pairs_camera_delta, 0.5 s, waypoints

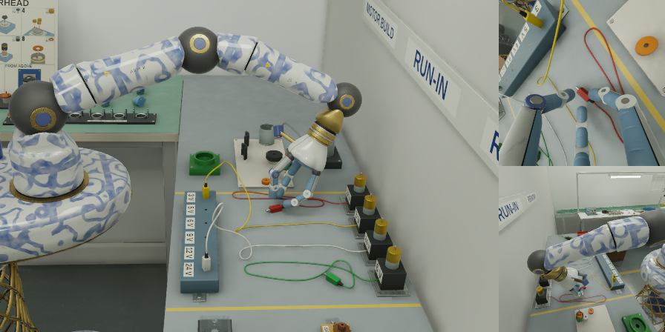R 69 66 1331, -53 83 20, 74 33 59, 25, tips 0 -21 146, 18 10 146, -18 10 147. Base. Camera 734, 4 -88 -48

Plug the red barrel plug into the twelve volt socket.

position x=-4 y=+18 z=+6 rotation rx=+0.0 ry=+0.1 rz=+0.0 grip=-4 thumb thumb_x=+0 thumb_y=+2 thumb_z=+0 index index_x=-3 index_y=-1 index_z=+0 middle middle_x=+3 middle_y=-2 middle_z=-1
